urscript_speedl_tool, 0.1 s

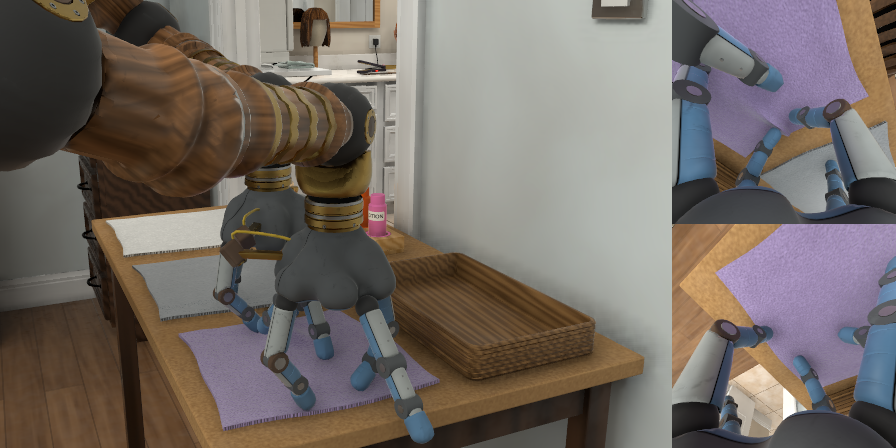R -4 387 733, -1 100 0, 82 0 57, 50, tips 0 -35 179, 146 0 157, 0 34 178, -142 0 161. L -87 391 926, 0 100 0, -82 0 -57, 23, tips 0 23 175, 126 0 173, 0 -19 173, -122 0 174. Base. Camera 408, 0 27 96, 100 0 0

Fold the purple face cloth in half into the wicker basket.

speedl(in_tool([0.000, -0.004, 0.006, 0.00, 0.00, 0.00]), a=5) # right
rq_move(186) # right
set_thumb([0.000, 0.000, 0.000]) # right
set_index([0.000, 0.000, 0.000]) # right
set_middle([0.000, 0.000, 0.000]) # right
set_ring([-0.010, 0.000, -0.007]) # right
speedl(in_tool([0.000, 0.002, 0.012, 0.00, 0.00, 0.00]), a=5) # left
rq_move(214) # left
set_thumb([0.000, 0.014, 0.006]) # left
set_index([0.017, 0.000, -0.013]) # left
set_middle([0.000, -0.013, 0.006]) # left
set_ring([-0.027, 0.000, -0.011]) # left
set_base([0.000, 0.000, 0.00])
